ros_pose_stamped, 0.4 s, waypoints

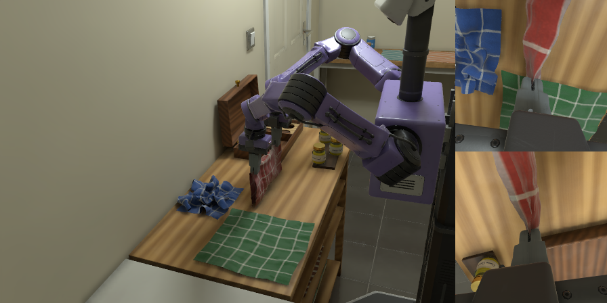R 479 -117 937, 5 -1 -100, 100 -5 5, 2. L 490 95 937, 4 0 -100, -100 5 -4, 2. Base. Camera 63 1287 1642, 36 -82 -45, -93 -37 -7
right_pose: {position: {x: 0.4794, y: -0.1173, z: 0.9371}, orientation: {x: 0.725, y: 0.688, z: 0.015, w: 0.019}}
right_gripper: {position: 0.0020}
left_pose: {position: {x: 0.4897, y: 0.0951, z: 0.9366}, orientation: {x: -0.690, y: 0.724, z: -0.015, w: 0.015}}
left_gripper: {position: 0.0020}
base: {forward: 0.0000, left: 0.0000, turn_left: 0.000}

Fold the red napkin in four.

right_pose: {position: {x: 0.4441, y: -0.1157, z: 0.9127}, orientation: {x: 0.725, y: 0.687, z: 0.036, w: 0.039}}
right_gripper: {position: 0.0000}
left_pose: {position: {x: 0.4549, y: 0.0966, z: 0.9118}, orientation: {x: -0.689, y: 0.723, z: -0.034, w: 0.037}}
left_gripper: {position: 0.0000}
base: {forward: -0.0001, left: 0.0000, turn_left: 0.000}
